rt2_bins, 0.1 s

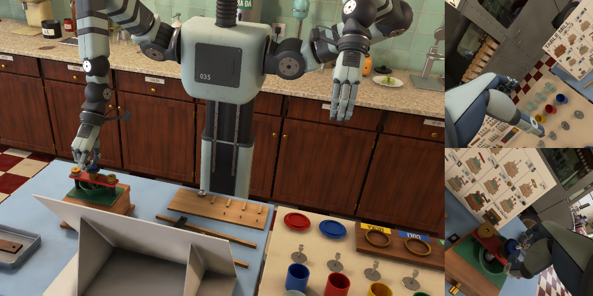R 466 -254 178, -1 0 -100, 100 -1 -1, 17, tips 14 19 91, 14 59 92, 5 37 58, -8 34 51. L 438 343 445, 0 0 -100, -100 0 0, 81, tips 13 10 103, 18 -89 104, 3 -89 105, -11 -90 102. Base. Camera 1241 282 776, -84 -19 -51, -25 97 6

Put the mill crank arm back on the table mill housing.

0 128 128 137 128 128 128 203 128 128 128 128 128 128 128 127 128 128 128 128 128 128 128 128 128 128 0 128 128 128 128 128 128 128 128 128 128 128 128 128 128 128
